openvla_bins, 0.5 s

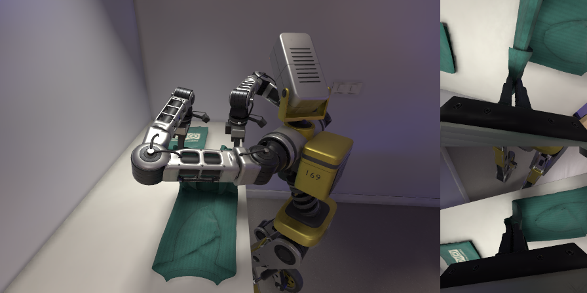R 63 11 818, -1 81 59, -6 59 -81, 3. L -155 -1 834, -16 79 59, -7 59 -81, 8. Base. Camera 685, 2 -87 -50

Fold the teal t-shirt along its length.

128 130 124 128 128 128 9 128 130 124 129 128 128 15 128 128 128
